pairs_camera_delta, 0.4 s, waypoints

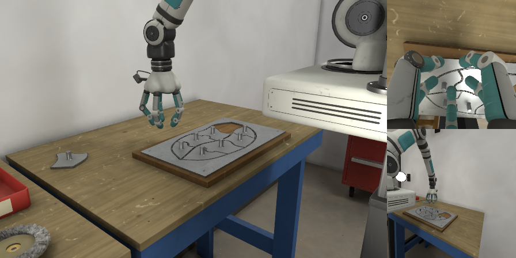R -87 -26 966, 2 95 32, 100 -3 2, 49, tips 0 -32 147, 31 -10 146, 19 26 147, -19 26 147, -31 -10 147. Base. Camera 380, -1 -95 -32

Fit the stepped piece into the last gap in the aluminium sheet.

position x=-136 y=+16 z=-39 rotation rx=-0.1 ry=-8.9 rz=-2.6 grip=+1 thumb thumb_x=+0 thumb_y=+0 thumb_z=+0 index index_x=+0 index_y=+0 index_z=+0 middle middle_x=+0 middle_y=+0 middle_z=+0 ring ring_x=+0 ring_y=+0 ring_z=+0 little little_x=+0 little_y=+0 little_z=+0 | base forward=+0 left=+0 turn_left=+0.0
